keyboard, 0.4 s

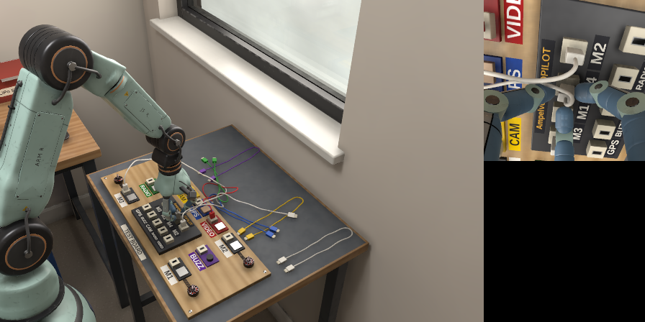R -180 883 913, 2 100 -3, -98 2 -20, 20, tips 0 -19 146, 15 11 146, -15 9 146. Base. Camera 934, 0 61 79, 100 0 0

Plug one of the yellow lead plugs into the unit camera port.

> a2 r33 w3 index -1 -1 -1
